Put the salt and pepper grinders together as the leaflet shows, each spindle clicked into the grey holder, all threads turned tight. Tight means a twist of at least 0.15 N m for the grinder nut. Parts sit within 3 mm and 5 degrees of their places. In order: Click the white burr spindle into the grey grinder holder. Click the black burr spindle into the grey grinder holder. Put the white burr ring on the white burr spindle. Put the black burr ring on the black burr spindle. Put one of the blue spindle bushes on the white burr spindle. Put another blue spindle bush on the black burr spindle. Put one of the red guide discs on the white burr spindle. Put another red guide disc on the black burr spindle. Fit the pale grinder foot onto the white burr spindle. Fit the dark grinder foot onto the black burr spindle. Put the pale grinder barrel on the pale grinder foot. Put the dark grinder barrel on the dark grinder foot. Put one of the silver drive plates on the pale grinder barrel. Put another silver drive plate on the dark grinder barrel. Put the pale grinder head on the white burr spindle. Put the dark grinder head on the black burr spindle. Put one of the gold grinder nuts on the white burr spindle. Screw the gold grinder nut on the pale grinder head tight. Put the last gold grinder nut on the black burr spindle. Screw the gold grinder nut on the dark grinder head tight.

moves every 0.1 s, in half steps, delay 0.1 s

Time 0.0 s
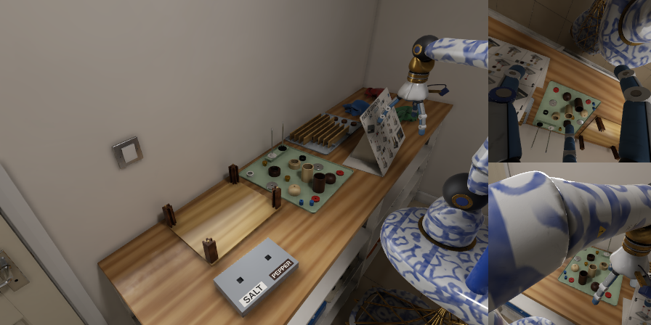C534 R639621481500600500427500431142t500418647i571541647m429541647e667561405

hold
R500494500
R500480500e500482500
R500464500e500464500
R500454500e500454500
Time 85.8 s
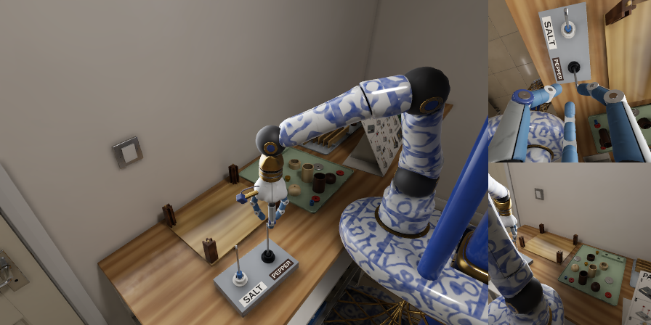C534 R514647395498600497499503600029t500477647i520511646m481511647e589558391

R587512577503520498500
R581520582502520499500
R576526586502520499500
R570534590502520496500
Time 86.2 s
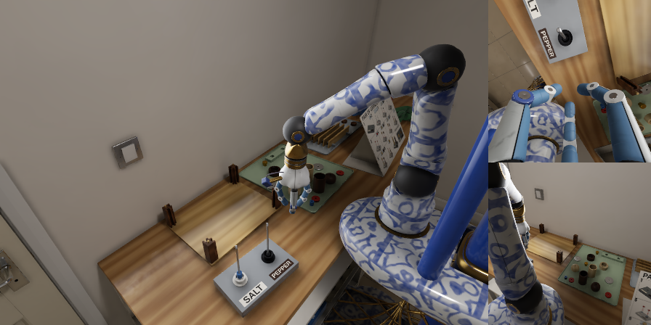C534 R532650411498600497513503599029t500477647i520511646m481511647e603551405

R562538593502520496500
R553542595503520498500
R549546596503520500500
R544550597503520500500e466506478
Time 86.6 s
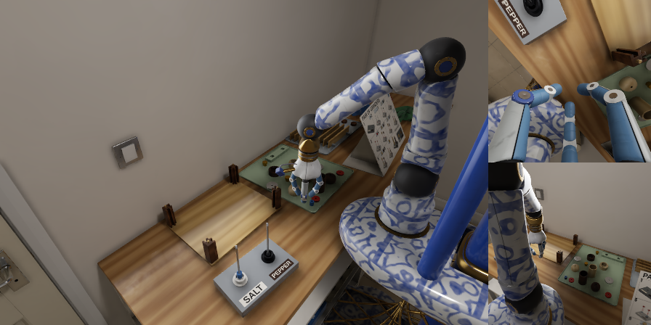C534 R545660433499600498529502596029t500477647i520511646m481511647e608549414

R542554596503520498500e436512461
R536560593503518498500
R537568590503518498500
R534576582503516500500
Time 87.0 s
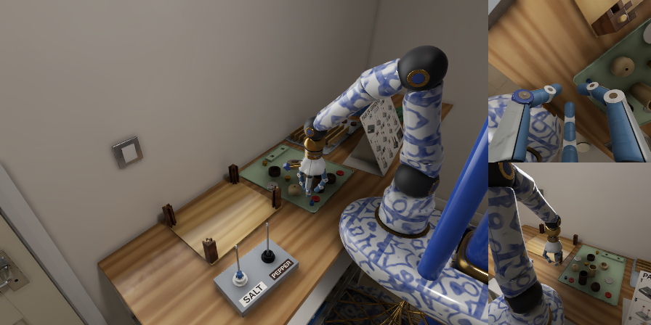C534 R553671450500600499540501592029t500477647i520511646m481511647e597552409

R531582572503514500500
R523580551502510499500
R514568529
R507540510
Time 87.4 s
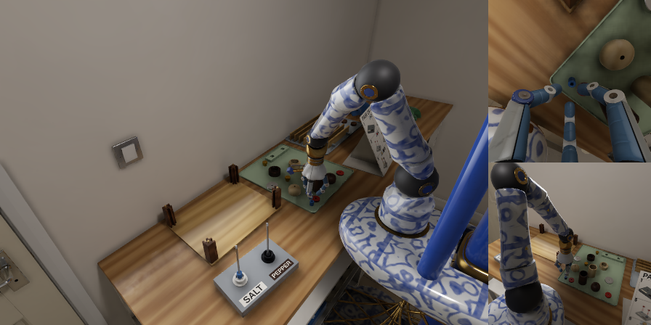C534 R558689463501600499548500588029t500477647i520511646m481511647e575561418

hold
R500500500
hold
hold
hold
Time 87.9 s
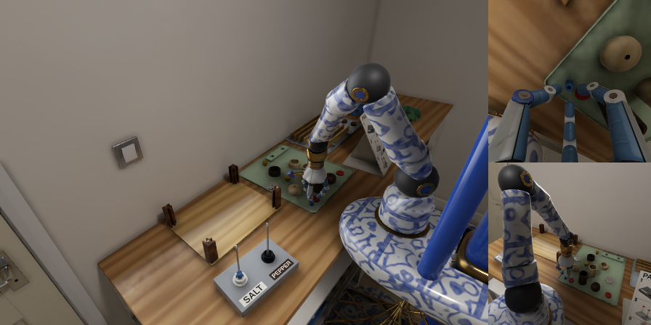C534 R558690464500600500548500588029t500477647i520511646m481511647e574562419

hold
R499518498
R497536500
R498540501e469522518
R500532500
